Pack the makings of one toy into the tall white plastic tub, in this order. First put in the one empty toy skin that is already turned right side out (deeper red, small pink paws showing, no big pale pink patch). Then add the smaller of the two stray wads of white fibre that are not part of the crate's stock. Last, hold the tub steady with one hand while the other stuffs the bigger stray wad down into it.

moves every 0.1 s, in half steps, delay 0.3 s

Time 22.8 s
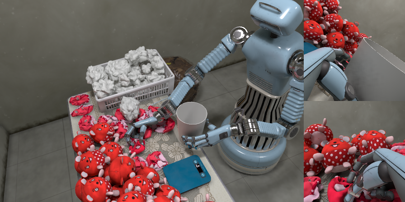C546 R458750420491565425401489502026t516564627i526605627m507608627r491563572l480561563e542725516 L531731423441531575578499562108t516489620i525331619m507331618r488330613l472334592e650756435

Rt500503498i499493499m499493499r500499496l501500496
Rt500504498
Ri500496499m499494499r500500496l501500496
Rt500502500i500495500m500493500r499500496l501500497
Rt500502499i500496500m500495500r499500496l501500497
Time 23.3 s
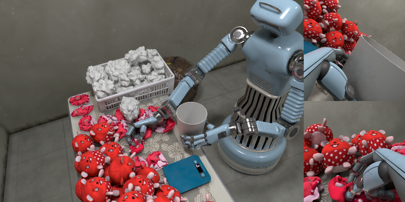C546 R458750419491565425401489502009t516574627i525598627m507602627r491562569l480561560e542724516 L531731424441531575578499562108t516489620i525331619m507331618r488330613l472334592e649756435

Rt500502499r499500496l500500497
Ri500498500m500497500l500500497
Rt500501499r500502498l500501499
Rt500501500m500498500r500502500l501500501
Rt500503499i500498500m500497499r500502502l501500503 Lt500493505i500511507m500510507r500510507l500509509
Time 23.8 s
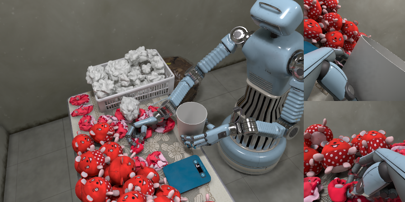C546 R458750420491565424401489502005t516574626i525594627m507598627r491561563l479561554e542724516 L531731424441531575578499562108t516489620i525331619m507331618r488330613l472334592e649756435

R498502499501500498500t500505498i499497499m500496499r499501501l501500501 Lt500488507i500512508m500511508r500511508l500510510
R498494499t501507498i499496499m499494499r499501498l501500498 Lt500488506i500512507m500511507r500511507l500508509
R500476500r499500496 Lt500492502i500501500m500499500
R502450501l500500497 Lt500501500i500501500m500499499r500504502
R504422500503498499500r500501497l500500497e475470517 Lt499500500i499504501m500500499
R513410501506494499500i499496499l500501497e469462523 Lt500499500i499506502
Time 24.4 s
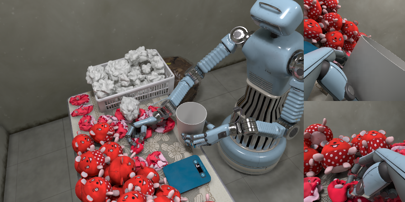C546 R458749419492566425401490502003t516575626i525593627m507596627r490563563l479562555e541724516 L531731424441531575578499562108t516478626i525341626m507342626r489342621l472344602e649756435

R528408504508490498500r500501498e471460527 Lt500497500
R541414507514486497500r499501498 Lt500496502i500503502m500502501r500501500l501501501
R552420507517484496500t501507497 Lt500496502i500505503m500503502r500503500
R560426507518482497500 Lt500495501i500506503m500504502r500503500l501502502
R564428508517482499500r500501500
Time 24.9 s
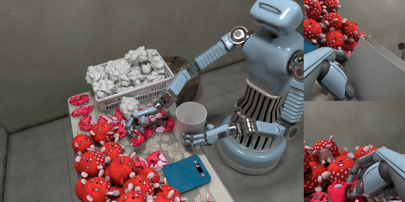C546 R462728420496569428400491497003t516575626i525593627m506595627r491564558l478563551e534714522 L531731424441531575578499562108t516477627i525343626m507342625r489345623l472344603e649756435

R567430507517482499500
R568430505519480500500e480448509 Lt500495501r500501500
R566428504519480500500 Li500506502m500502501r500502500l500501501
R564428503519480500500 Lt500495501
R560432503516480501500
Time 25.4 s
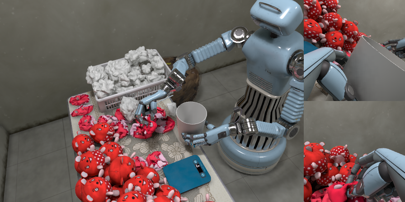C546 R480709423507580440402494480003t516575626i525593627m506595627r490565558l478563551e529703527 L531731424441531575578499562108t516476627i525344627m507345627r489348623l473346605e649756435

R548442502513484501500
R532460502510488499500
R515480498
hold
R500500500
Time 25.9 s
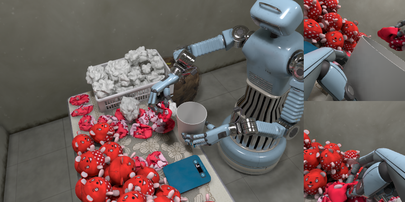C546 R495692424514588454407496464003t516575626i525593627m506595627r490565558l478563551e527692525 L531731424441531575578499562108t516475627i525344627m507345627r489349623l473347606e649756435

hold
hold
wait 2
R521498501507494500500
R541498502513486501500
R557496503519480500500
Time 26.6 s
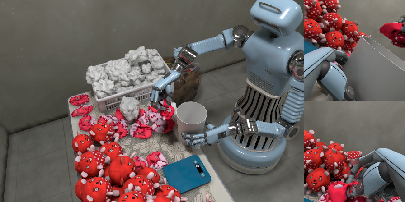C546 R496691424516588456407497462003t516575626i525593627m506595627r490565558l478563551e527691524 L531731424441531575578499562108t516475627i525344627m507345627r489349623l473347606e649756435

R568498505523478498500
R573498504524476499500e499470487
R573498504526474500500
R571500505526474500500
R565508501524474499500
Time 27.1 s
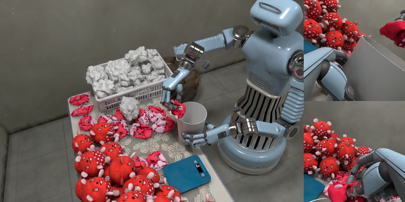C546 R513691426522595476416505446003t517575626i525593627m506595627r490565558l478563551e526686522 L531731424441531575578499562108t516475627i525344627m507345627r489349623l473347606e649756435

R552534500527476496500
R535560501528480494500
R521574501522486495500 Lt501495501i499505502m500503501
R513578506517490496500
R514572511511492498500
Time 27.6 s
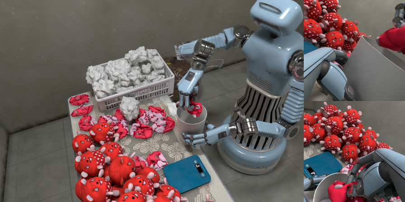C546 R528698428526596505430522432002t517575626i525593627m506595627r490565558l478563551e528683516 L531731424441531575578499562108t516475627i525344627m507345627r489349623l473347606e649756435

R515564514507496497500
R510560511
R504556505
R502546501
R500534500
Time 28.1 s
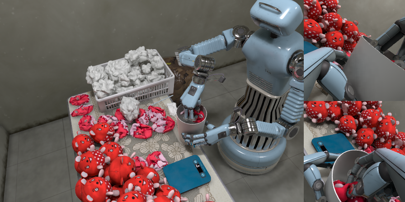C546 R532718431528595516435531431002t517575626i525593627m506595627r490565558l478563551e528693518 L531731424441531575578499562108t517475627i525344627m506346627r489349623l473347606e649756435

R500518500
hold
hold
hold
hold
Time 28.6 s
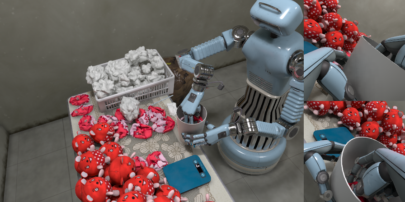C546 R532725431528595516435531431002t517575626i525593627m506595627r490565558l478563551e529697520 L531731424441531575578499562108t517475627i525344627m506346627r489349623l473347606e649756435

R502496501t500506498
R500494500t500502500i500502500m501503499r500500502l501500502
R500494500t500499502i501513501m501513501r500500505l502498507
R500494500t499489501i501519500m501518500r500497510l501499507
R502488501t500491500i500518500m500517500r500499510l501499504
R501476503m500509500l501500502
R499444502t500498499r500500503l501500502
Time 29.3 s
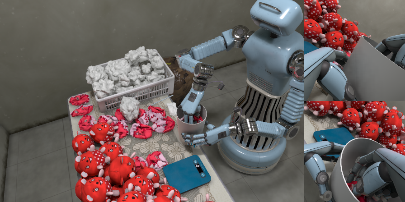C546 R532724431528595516435531431018t516571628i526605628m507606628r491564563l479561557e529697520 L531731424441531575578499562108t517475627i525344627m506346627r489349623l473347606e649756435

R500414500496502502500i500501500r500500502e493448488
R501402503488508504500t500497498l501500502
R499406509480512506500l501500502
R488426526477518507500
R475448543476522504500l501500502
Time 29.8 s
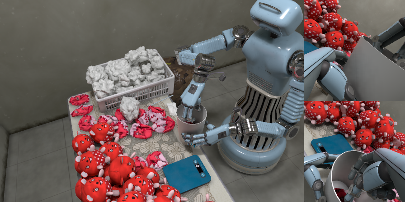C546 R532707431527596511432526431036t516563627i526615627m507615628r491563571l479561560e527688518 L531731424441531575578499562108t517475627i525344627m506346627r489349623l473347606e649756435

R462474559476524501500
R456496569477524502500
R454512572477524502500
R453524570478524500500
R454540568476524501500
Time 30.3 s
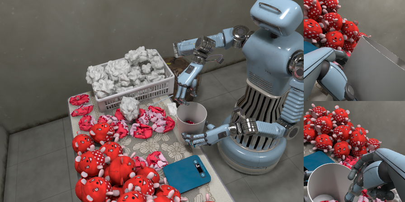C546 R524695443522596483418509443035t516563627i526615627m507615628r491563572l480561562e525688534 L531731424441531575578499562108t517475627i525344627m506346627r489349623l473347606e649756435

R456552565476524501500
R462564559476522501500
R468574553476522501500 Lt500494501i500504501r500501500
R477584552476522501500e559562583
R485588550476522501500
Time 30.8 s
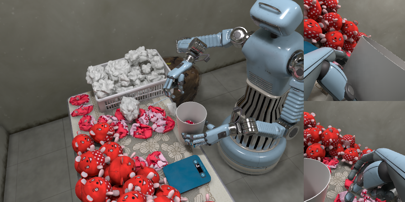C546 R511707460514589457408496462035t516563627i526615627m507615628r491563572l480561562e533702562 L531731424441531575578499562108t517475627i525344627m506346627r489349623l473347606e649756435

R491586544478522500500
R495580537482520498500
R501564529487516499500
R500546522488512500500
R501526510
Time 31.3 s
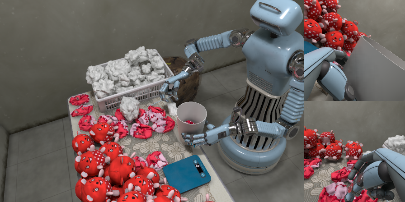C546 R506729471503577437402490483035t516563627i526615627m507615628r491563572l480561562e551721579 L531731424441531575578499562108t516474627i525344626m506346627r489349622l473347606e649756435

R501508503
hold
hold
R502522508t500490501i500509500m500509500e510500511
R505544515
R504552517 Lr500502501
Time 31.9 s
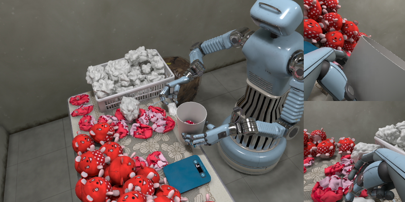C546 R506735474500574433401489489035t516563627i526615627m507615628r491563572l480561562e557727581 L531731424441531575578499562108t516474627i525344626m506346627r489349622l473347606e649756435

R503552514
R504542509i500501500
R501530506
R501514503
hold
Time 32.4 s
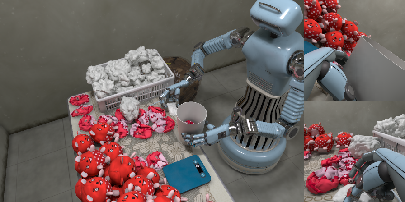C546 R507747478500574433401490489054t516553628i526624627m507624628r491563572l480561562e565731585 L531731424441531575578499562108t516474627i525344627m506346627r489350623l473347606e649756435

R500500500
hold
hold
hold
Rt500511499i500488500m500488500
R501500498500498500500
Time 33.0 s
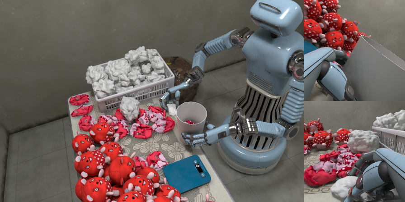C546 R507750478500574433401489489054t516553628i526624627m507624628r491563572l480561562e566732585 L531731424441531575578499562108t516474627i525344627m506346627r489350623l473347606e649756435

Rt500511499i500488500m500488500
R500500500t500509501
R499502502t500507501i500495500m500495500
R499498502i500496500m500496500
R502482501t500503500i500499500m500499500
R503460499t500504499i499498500m500498499r500500498l501500499e479478503
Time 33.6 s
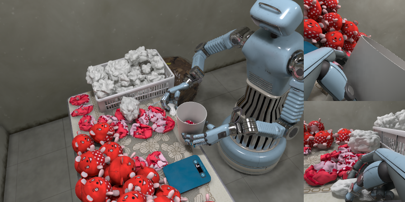C546 R507750478500574433401489488026t516568628i526610627m507610628r491563572l480561562e566731585 L531731424441531575578499562108t516474627i525344627m506346627r489350623l473347606e649756435

R502434497501498498500t500506497i499497499m499497498r500499496l501500497e462462500
R502412489503496499500t500505497m499496499l501500496e448450496
R507404481507492500500t500506497i500494499m500494499r500500496l501500497e436440485
R510406473512490500500t500502499i500496500m500496500r500500496l501500497e429432474
R513408465514486500500i500498500m500498500r500500496l500500497
